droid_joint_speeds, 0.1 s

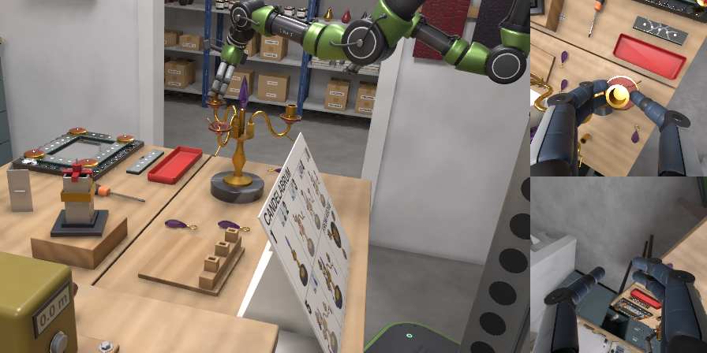R joints -19 -2 115 -38 -63 -125, 565 -139 315, 41 2 -91, -80 49 -35, 38, tips 0 -28 146, 12 27 146, -12 27 146. L joints 7 26 73 12 -70 121, 690 323 253, 7 38 -92, 72 -66 -22, 30, tips 0 24 145, 12 -23 147, -12 -23 146. Torso joints 833. Base. Camera -289 1292 602, 58 -72 -39, -75 -65 9

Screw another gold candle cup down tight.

[0.00, 0.00, 0.00, 0.00, 0.00, 0.00, 0.70, 0.000, 0.000, 0.000, 0.000, 0.000, 0.000, 0.000, 0.000, 0.000, -0.18, 0.42, -0.70, -1.27, 0.04, 2.26, 0.76, 0.000, 0.000, 0.000, 0.000, 0.000, 0.000, 0.000, 0.000, 0.000, 0.000, 0.000, 0.000, 0.00]
